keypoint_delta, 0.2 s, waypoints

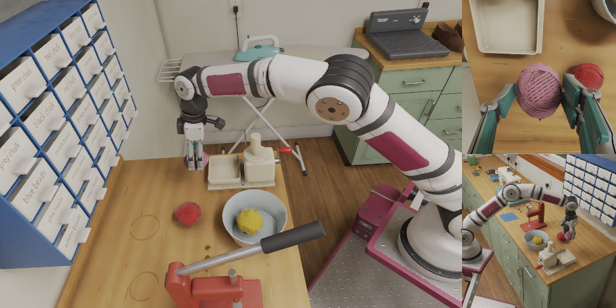R -148 570 605, -11 99 -3, 6 -2 -100, 61. Camera 724, -5 68 73, 100 7 0

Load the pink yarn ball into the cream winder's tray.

R529499533523499501518502510
